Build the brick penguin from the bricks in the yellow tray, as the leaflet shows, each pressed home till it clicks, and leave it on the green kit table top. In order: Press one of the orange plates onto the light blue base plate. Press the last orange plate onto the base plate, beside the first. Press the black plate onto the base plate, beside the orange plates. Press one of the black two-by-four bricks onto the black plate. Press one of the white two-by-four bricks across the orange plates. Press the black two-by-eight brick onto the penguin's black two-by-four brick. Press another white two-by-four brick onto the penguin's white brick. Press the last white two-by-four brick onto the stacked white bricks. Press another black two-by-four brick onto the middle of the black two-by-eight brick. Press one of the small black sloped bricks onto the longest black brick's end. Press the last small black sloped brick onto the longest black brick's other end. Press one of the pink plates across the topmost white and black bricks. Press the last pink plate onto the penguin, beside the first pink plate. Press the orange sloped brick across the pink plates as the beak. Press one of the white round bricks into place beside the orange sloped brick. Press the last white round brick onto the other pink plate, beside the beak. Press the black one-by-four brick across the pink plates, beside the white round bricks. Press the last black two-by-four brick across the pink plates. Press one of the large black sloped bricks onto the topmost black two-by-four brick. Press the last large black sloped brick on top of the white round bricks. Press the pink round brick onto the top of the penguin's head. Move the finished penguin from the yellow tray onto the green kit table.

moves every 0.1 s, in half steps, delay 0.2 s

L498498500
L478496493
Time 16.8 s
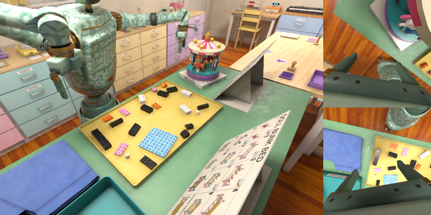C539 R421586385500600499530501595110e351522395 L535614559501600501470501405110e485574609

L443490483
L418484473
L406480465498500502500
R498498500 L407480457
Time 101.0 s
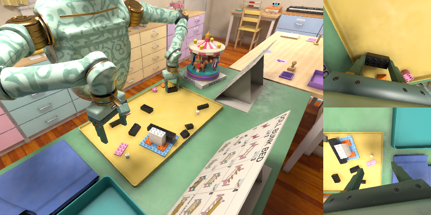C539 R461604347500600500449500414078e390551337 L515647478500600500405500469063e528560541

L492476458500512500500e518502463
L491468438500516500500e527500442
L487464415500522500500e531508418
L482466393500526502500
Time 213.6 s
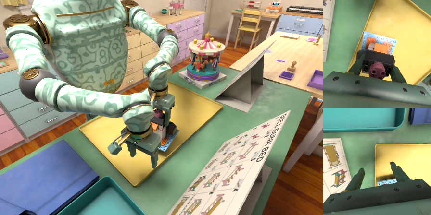C539 R484625334500600500413500550073e415564355 L497619376500600500412500548063e506563448

B500500492
B500500490
B500500488
B500500487
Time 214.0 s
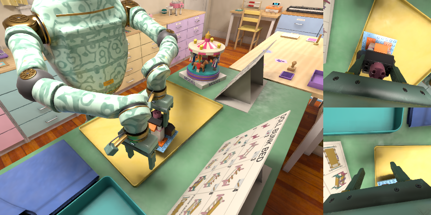C539 R481625333500600500414500552073e413564355 L495619375500600500413500550063e506563447

B500500485
B500500484
B500500483
B500500483
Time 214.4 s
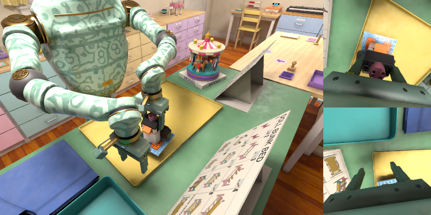C539 R476624330500600500416500555073e408564354 L492619372500600500415500553063e504563443

B500500483
B500500484
B500500485
B500500486
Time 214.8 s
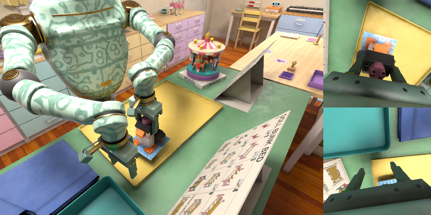C539 R468625326500600500419500559073e402564354 L486619367500600500418500557063e503563438

B500500488
B500500490
B500500491
B500500494
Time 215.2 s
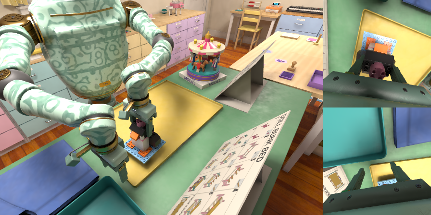C539 R461625323500600500422500562073e397564354 L481619363500600500421500561063e501563433

B500500497
B500500496
B500500484
B500500468
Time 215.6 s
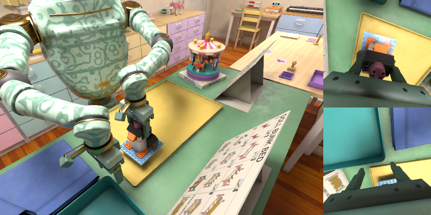C539 R459625323500600500423500564073e395564354 L479619362500600500422500562063e500563431

B500500457
B500500458
B500500471
hold
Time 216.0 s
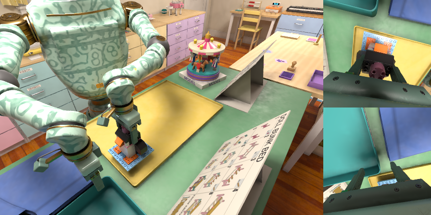C539 R444625318500600500430500571073e385564355 L467619355500600500428500570063e496563424

hold
hold
hold
hold
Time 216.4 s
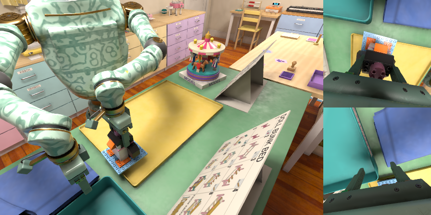C539 R439624317500600500432500573073e379564357 L464619353500600500431500572063e493563419

hold
hold
L506486504
L514472507
L529456512
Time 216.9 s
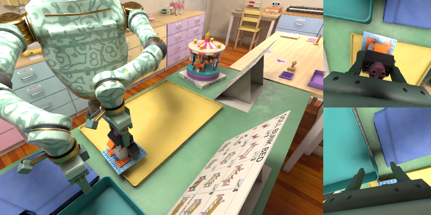C539 R438625316500600500432500573073e379564357 L464619353500600500431500572063e493563419

L543444520
L559436525
L574436530
L588450535500498500500
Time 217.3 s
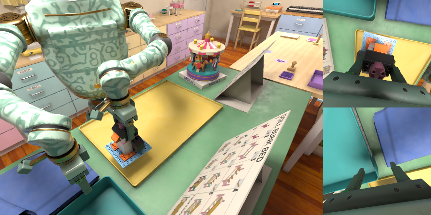C539 R438625316500600500432500573073e379564356 L470611355500600500431500572063e500559421

L598468541
L605484542
L605494542
L605498542500498500500
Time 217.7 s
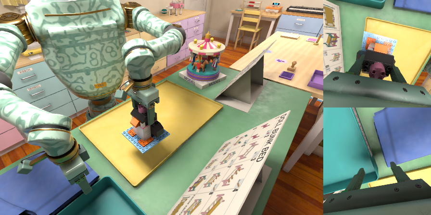C539 R438625316500600500432500573073e379564357 L488601363500600500430501571063e514554430

L605498542
L603498542502498500500
L603498542
L603498542500498500500
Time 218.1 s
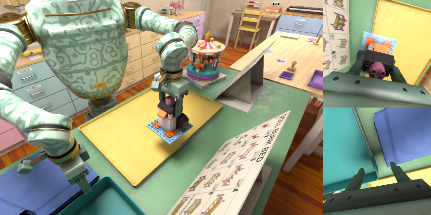C539 R438625316500600500432500573073e379564356 L510601372500600500429500571063e526554442

L603498542
L603498542500498498500
L603498542
L601496542
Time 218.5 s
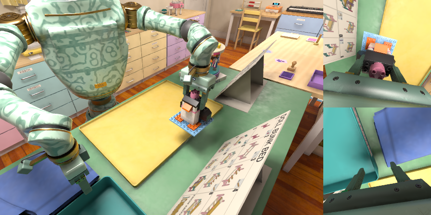C539 R438624316500600500432500573073e379564356 L532601381499600500429499570063e532555453

L598496541
L590498537500498498500
L580498532
L564500526
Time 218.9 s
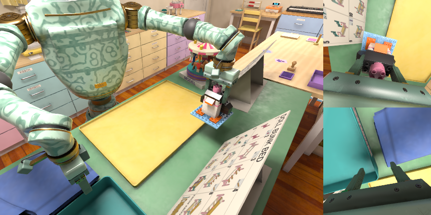C539 R438624316500600500432500573073e379564356 L555601390499600500428499570063e535555459

L549506519
L533516512
L518526507
L508538504498498500500
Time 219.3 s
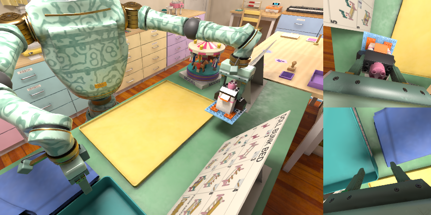C539 R438624316500600500432500573073e379564356 L569602396500600501428500569063e536554459

L502548502
L498552502500500500500
L498552500
L498552500
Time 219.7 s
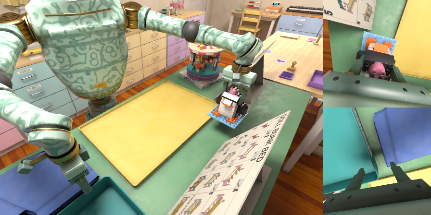C539 R438624316500600500432500573073e379564356 L572610397500600500427500569063e535558459

L498550500
L498544502
L498536502
L498522500
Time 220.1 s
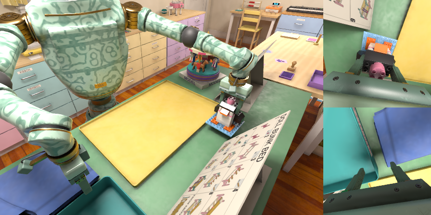C539 R438625316500600500432500573073e379564356 L572622397500600500427500569063e533563458

L500512500
L500508502
L500510502
L500508502
